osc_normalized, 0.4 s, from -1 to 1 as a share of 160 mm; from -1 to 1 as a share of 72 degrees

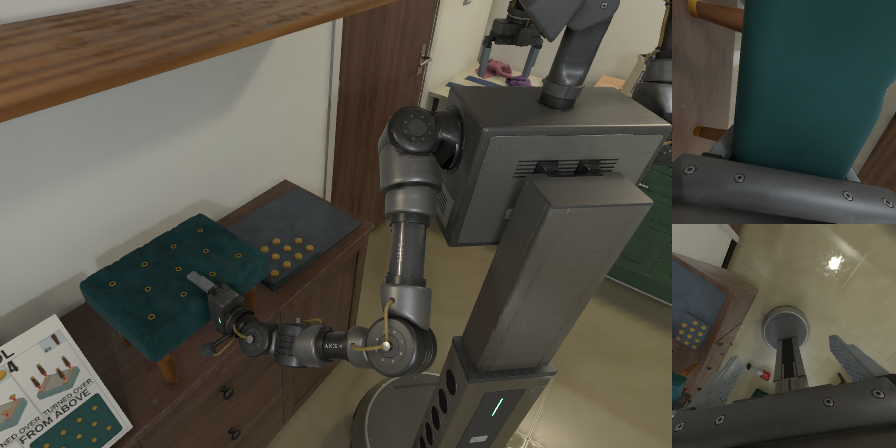R 380 -70 581, 0 0 -100, 0 -100 0, 110. L 58 702 193, 71 71 0, 0 0 100, 75. Base. Camera -652 526 970, 76 -14 -64, -14 -99 6

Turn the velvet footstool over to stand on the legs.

[0.000, 0.000, 0.000, 0.000, 0.000, 0.000, -1.00, -0.003, 0.010, 0.022, 0.000, 0.000, 0.000, -0.18, 0.000, 0.000, 0.000]
